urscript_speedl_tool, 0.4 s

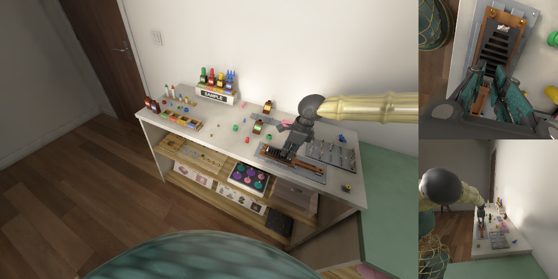R 345 535 454, 0 100 1, 49 -1 87, 19. Base. Head 10 45. Camera 593, 0 71 70, 100 0 0

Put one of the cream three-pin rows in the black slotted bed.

speedl(in_tool([0.001, 0.006, 0.011, 0.00, 0.00, 0.00]), a=5)
rq_move(233)
set_base([0.000, 0.000, 0.000])
set_head([0.00, 0.00])
